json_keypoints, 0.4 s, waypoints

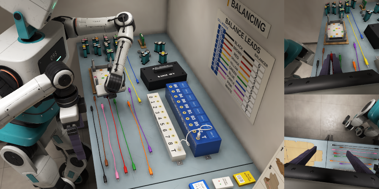R 380 -300 273, 8 4 -100, -42 91 0, 128. L 287 167 74, -38 54 -75, 82 58 0, 10. Base. Camera 730 -879 982, -19 75 -63, 97 25 0
{"right": {"points": [370.1, -304.5, 392.4, 411.0, -367.3, 273.0, 348.2, -233.3, 272.7]}, "left": {"points": [332.5, 102.5, 164.4, 299.3, 175.9, 74.2, 274.4, 158.3, 74.2]}, "base": [0.0, 0.0, 0.000]}

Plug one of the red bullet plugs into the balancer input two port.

{"right": {"points": [369.8, -304.6, 392.4, 410.7, -367.5, 273.0, 347.9, -233.4, 272.7]}, "left": {"points": [305.4, 163.8, 243.3, 262.5, 197.1, 135.7, 253.3, 178.8, 135.7]}}
